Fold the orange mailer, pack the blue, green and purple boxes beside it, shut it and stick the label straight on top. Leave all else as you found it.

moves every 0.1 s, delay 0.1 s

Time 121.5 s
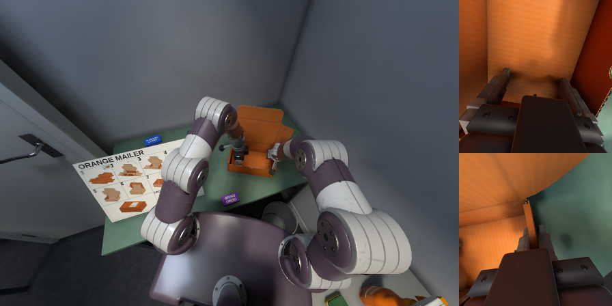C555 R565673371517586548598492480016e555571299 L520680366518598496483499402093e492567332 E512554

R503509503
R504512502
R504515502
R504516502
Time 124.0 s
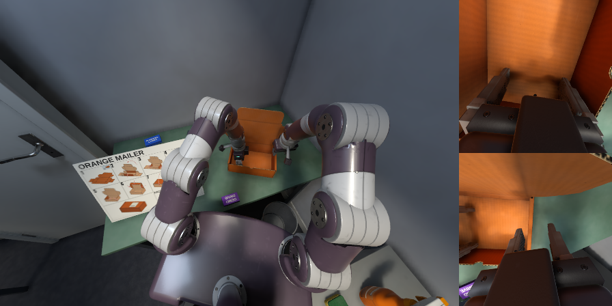C555 R568653365504595531599492514044e561547301 L520680365518598496482499402093e492567332 E512554

R523497501501481501469
R522497500501481501500
R522496500502481501500
R522496501502480501500
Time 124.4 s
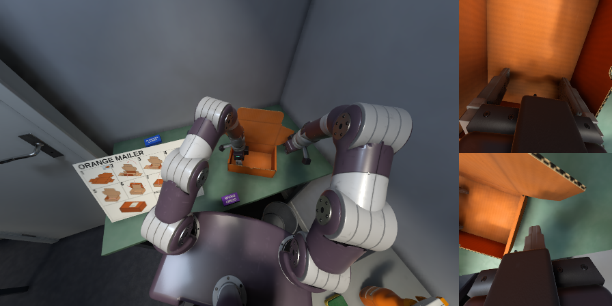C555 R577652365494594532591492540000e569548300 L520680365518598496482499402093e492567332 E512554

R522496502502480501500
R520496507501481501500
R518496512501481501500
R512497518501481501500
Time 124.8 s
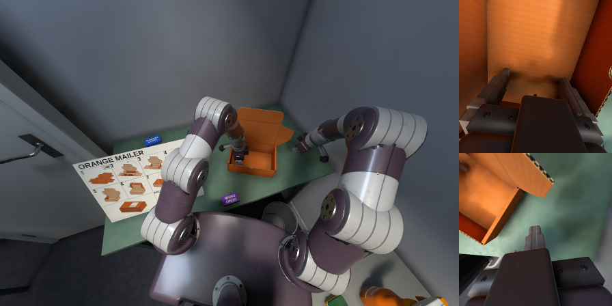C555 R585650366484594532579493561000e574550300 L520680366518598496482499402093e492567332 E512554

R507497522501481501500
R503498524502481501500
R502498525502481501500
R502498525504482500500
